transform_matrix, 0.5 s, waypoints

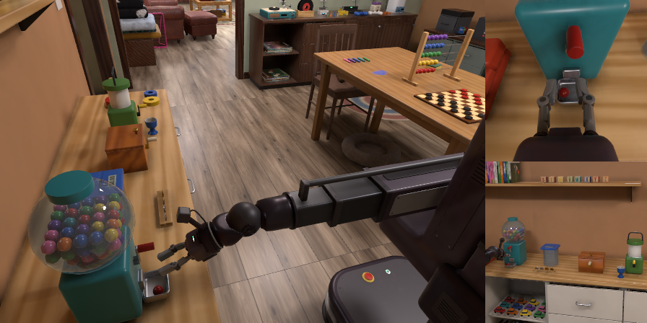R 60 821 93, -1 91 -41, 100 0 0, 26. Camera -377 784 638, 79 -24 -57, -29 -96 1
matrix: 0.001 1.000 -0.006 0.060 0.412 0.005 0.911 0.821 0.911 -0.004 -0.412 0.093; gripper: 0.026

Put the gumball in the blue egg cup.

matrix: -0.001 1.000 -0.016 0.072 0.576 0.013 0.817 0.817 0.818 -0.009 -0.576 0.061; gripper: 0.029
